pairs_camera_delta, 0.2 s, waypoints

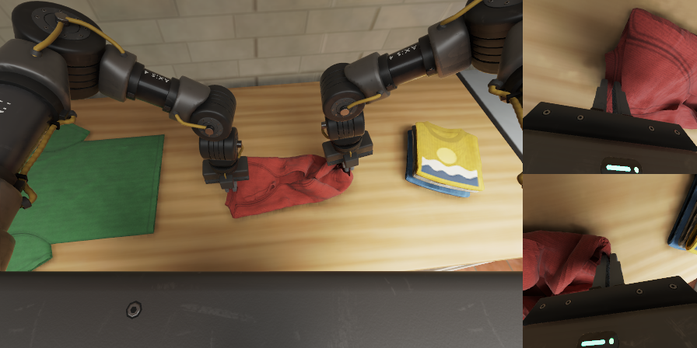R 247 -22 695, 34 43 84, 93 -26 -25, 4. L -88 38 705, 0 50 87, 99 -9 5, 10. Base. Head 0 60. Camera 646, 0 -50 -87

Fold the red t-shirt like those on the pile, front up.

R: position x=+12 y=+2 z=+2 rotation rx=+0.0 ry=+0.4 rz=-0.2 grip=+1 | L: position x=+0 y=+1 z=+1 rotation rx=+0.0 ry=+0.1 rz=+0.0 | base forward=+0 left=+0 turn_left=+0.0 | head pan=-0.2 tilt=+0.0
